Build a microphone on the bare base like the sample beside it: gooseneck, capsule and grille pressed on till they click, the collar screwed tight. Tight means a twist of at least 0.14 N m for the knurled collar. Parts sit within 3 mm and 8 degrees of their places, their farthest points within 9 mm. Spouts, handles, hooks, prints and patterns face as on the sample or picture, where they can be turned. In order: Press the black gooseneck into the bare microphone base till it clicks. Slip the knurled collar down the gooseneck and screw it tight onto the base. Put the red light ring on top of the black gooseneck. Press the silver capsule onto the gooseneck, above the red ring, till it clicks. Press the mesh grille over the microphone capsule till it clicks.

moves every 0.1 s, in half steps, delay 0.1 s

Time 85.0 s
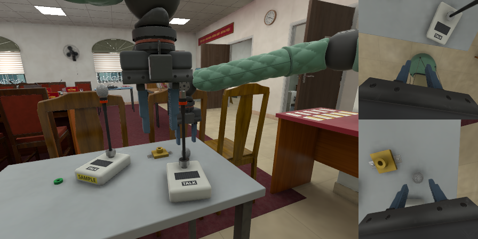C514 R505563405500600500593500537054e628484387 L492524324500600500596500530038e392455249

hold
hold
L504496500
L506496501
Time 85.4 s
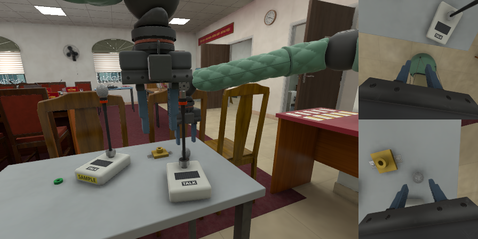C514 R505563405500600500593500537054e628484387 L492524324500600500596500530038e392455249

hold
hold
hold
R502510501
R501524503500500500497
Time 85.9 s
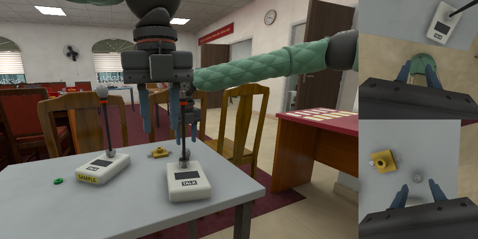C514 R505563405500600500593500537054e628484387 L492524324500600500596500530038e392455249

R501542503
R500548500e482534505
R501544498e485530504
R501530498e488524503
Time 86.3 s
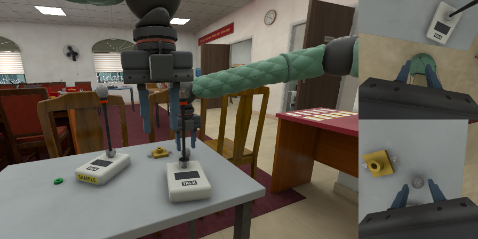C514 R505571406501600500593499537051e627488388 L492524324500600500596500530038e392455249

R503516499
hold
hold
hold
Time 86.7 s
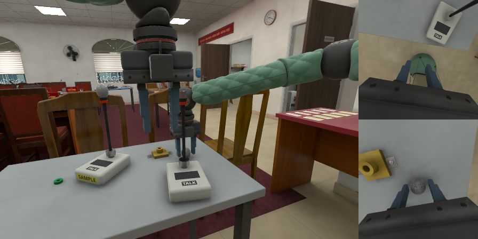C514 R505576406500600500593500537051e627490388 L492524324500600500596500530038e392455249

R503496499499500502473
hold
hold
hold
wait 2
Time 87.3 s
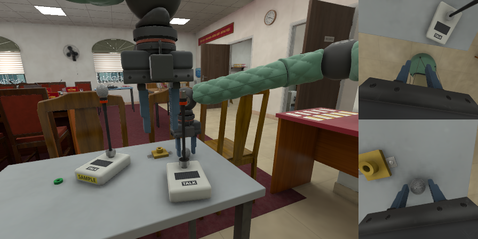C514 R505576406500600500593500537051e627490388 L492524324500600500596500530038e392455249

hold
hold
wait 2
R501492498
R501480498
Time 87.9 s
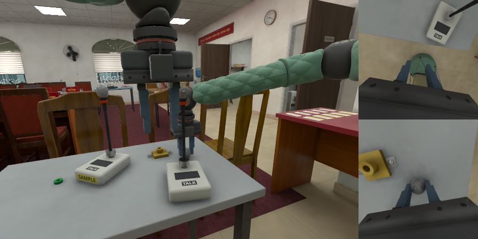C514 R505576406500600500593500537035e627490388 L492524324500600500596500530038e392455249

R501458498
R504436497e493474497
R503416490
R501406480
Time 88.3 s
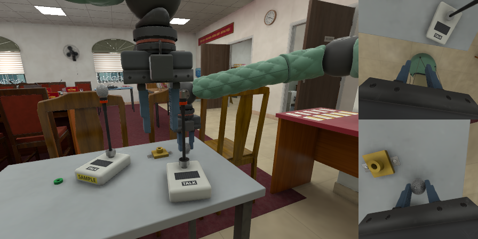C514 R505566406500600500593500537035e628484387 L492524324500600500596500530038e392455249

R501400471e497460492
R501396465e496450489
R500396462
R500394460
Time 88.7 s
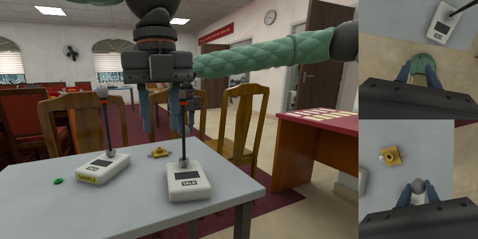C514 R505549401500600500593500537035e629476385 L492524324500600500596500530038e392455249

R500394462e493456488
R500396462e492452485
R499396457e492454485
R500398449e489458486
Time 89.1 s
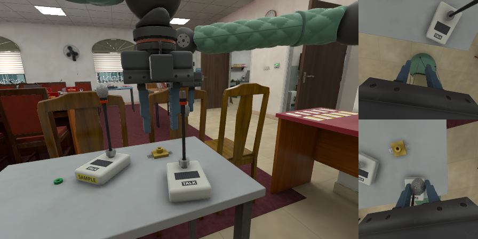C514 R504525392500600500593500537035e630462381 L492524324500600500596500530038e392455249

R499404442e487458485
R499412433e486460484
R498424430e486464484
R498434430e485468486
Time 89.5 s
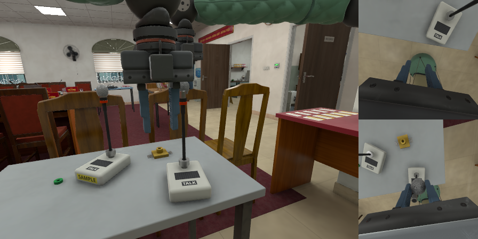C514 R503508382500600500593500537035e630454378 L492524324500600500596500530038e392455249

R498460444
R500494469
R503514488
hold
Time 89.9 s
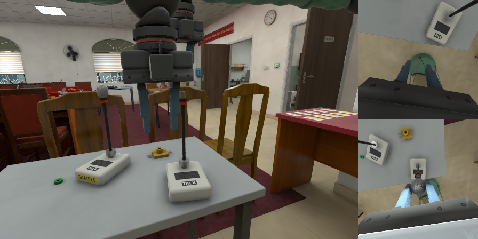C514 R503500370500600500593500537035e629449376 L492523324500600500596500530038e392455249

hold
hold
hold
hold
